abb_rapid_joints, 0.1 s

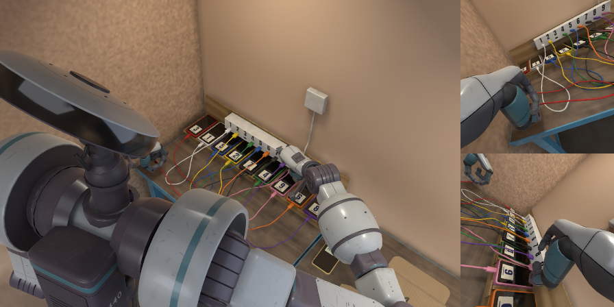R joints 31 53 -36 114 56 -33 -17, 651 -185 153, 44 15 -89, 53 75 39, 17, tips 24 31 134, 25 85 135, 9 54 93. L joints 1 19 11 119 39 -67 -12, 537 302 52, 13 -17 -98, -96 23 -17, 0, tips 22 -49 134, 28 -64 136, 9 -55 79. Torso joints 553. Base. Camera -256 -379 1177, 62 29 -72, 41 -91 -1
T_ROB_R: MoveAbsJ [31.3,53.2,-36.0,113.7,55.5,-33.0,-17.2], vmax, fine, tool0;
T_ROB_R: g_MoveTo 17.5;
T_ROB_R: Set_thumb [24.0,31.5,133.5];
T_ROB_R: Set_index [25.3,84.6,135.4];
T_ROB_R: Set_middle [8.5,54.2,92.7];
T_ROB_L: MoveAbsJ [1.2,18.5,11.2,118.9,39.0,-67.3,-12.2], vmax, fine, tool0;
T_ROB_L: g_MoveTo 0.0;
T_ROB_L: Set_thumb [21.5,-49.3,133.5];
T_ROB_L: Set_index [27.8,-64.2,136.4];
T_ROB_L: Set_middle [8.8,-55.4,78.7];
Set_torso [553.1];
Set_base [0.0,0.0,0.0];

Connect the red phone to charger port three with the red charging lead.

T_ROB_R: MoveAbsJ [31.3,53.3,-36.0,113.7,55.5,-33.0,-17.2], vmax, fine, tool0;
T_ROB_R: g_MoveTo 17.3;
T_ROB_R: Set_thumb [24.1,31.6,133.5];
T_ROB_R: Set_index [25.1,84.8,135.2];
T_ROB_R: Set_middle [8.6,54.0,92.2];
T_ROB_L: MoveAbsJ [0.7,18.6,11.2,117.2,36.6,-67.5,-11.2], vmax, fine, tool0;
T_ROB_L: Set_thumb [26.7,-64.3,125.1];
T_ROB_L: Set_index [30.9,-49.5,126.1];
T_ROB_L: Set_middle [8.8,-55.4,78.8];
